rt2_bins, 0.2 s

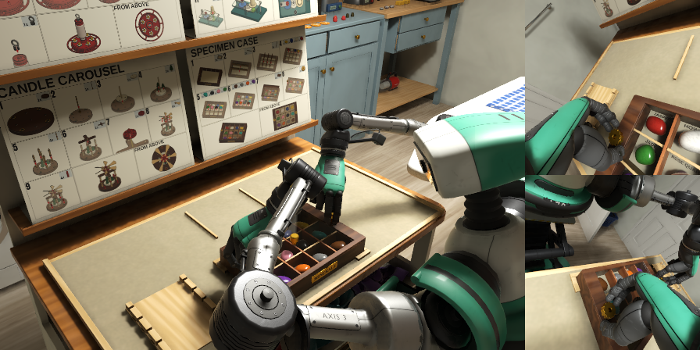R 464 -13 72, 2 0 -100, -54 84 -1, 29, tips 15 25 124, 24 69 125, 6 69 125, -10 40 66, -21 40 59. L 483 240 72, -1 -2 -100, -60 -80 2, 29, tips 14 -25 124, 24 -69 125, 6 -69 125, -10 -40 66, -22 -39 59. Base. Camera -51 763 709, 60 -62 -50, -72 -70 1

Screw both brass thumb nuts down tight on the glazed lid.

0 128 129 128 129 128 134 178 128 128 128 128 128 128 128 128 128 128 128 128 128 127 129 128 128 128 128 128 133 177 128 128 128 128 128 128 128 128 128 128 128 128 128 128 128 128 128 128
